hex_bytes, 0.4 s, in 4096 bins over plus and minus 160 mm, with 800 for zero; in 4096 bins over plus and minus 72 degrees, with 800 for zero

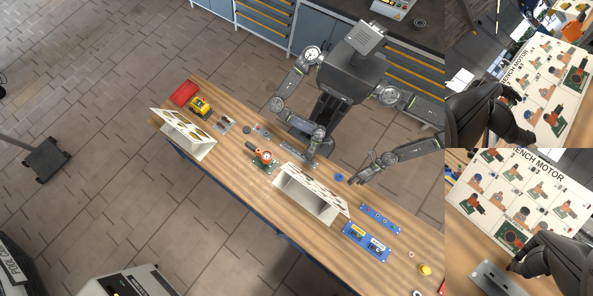R 391 1453 457, 14 98 -11, -57 -1 -82, 0, tips 12 32 105, 15 43 106, 6 37 57, -9 34 51, -18 33 46. L 567 1331 287, -22 94 -26, 85 31 43, 58, tips 12 -4 105, 20 -74 106, 5 -75 106, -8 -34 56, -18 -33 50. Base. Camera 1548, -11 93 35, 99 12 0

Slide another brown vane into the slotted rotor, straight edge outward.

5189F04F981E81069EFE680080080080080080080080080080180B7E580880D7F38057FC7FF800800800475800800800800800800800800800800800800800800800800800800
